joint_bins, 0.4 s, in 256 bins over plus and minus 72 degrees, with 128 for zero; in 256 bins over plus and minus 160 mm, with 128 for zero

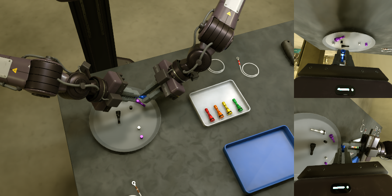R joints 62 43 -76 107 -50 6 132, 440 31 98, -1 74 -67, -22 66 72, 9. L joints 64 59 -84 108 -42 18 46, 439 70 71, 0 -77 -64, 100 0 0, 15. Torso joints 724. Base. Camera 837 -70 824, -45 17 -88, 32 95 1

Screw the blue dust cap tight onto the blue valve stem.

124 127 133 128 124 126 162 55 128 128 128 128 128 128 128 0 129 128 128 128
